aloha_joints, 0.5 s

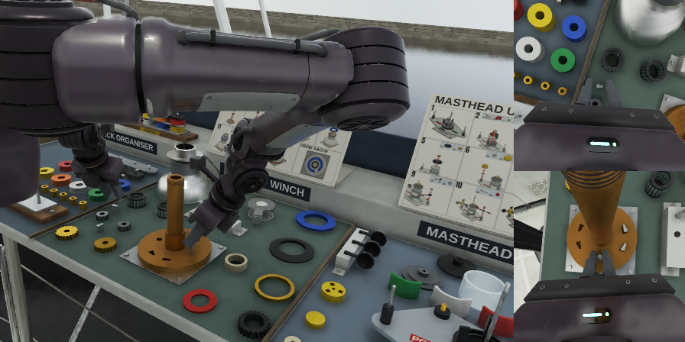R joints 94 50 -123 105 -37 17 -132, 433 -114 53, -7 52 -85, 99 14 0, 11. L joints 90 40 -117 114 -62 -41 -6, 482 173 54, 48 12 -87, 23 -97 0, 25. Torso joints 801. Base. Camera -148 -561 501, 82 44 -37, 50 -86 8
[1.568, 0.696, -2.038, 1.992, -1.086, -0.709, -0.105, 0.22, 1.632, 0.872, -2.143, 1.836, -0.645, 0.291, -2.310, 0.10, 0.801, 0.000, 0.000, 0.000]

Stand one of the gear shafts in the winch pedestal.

[1.523, 0.681, -2.064, 1.947, -1.000, -0.740, -0.173, 0.22, 1.633, 0.874, -2.144, 1.836, -0.646, 0.293, -2.311, 0.23, 0.801, 0.000, 0.000, 0.000]
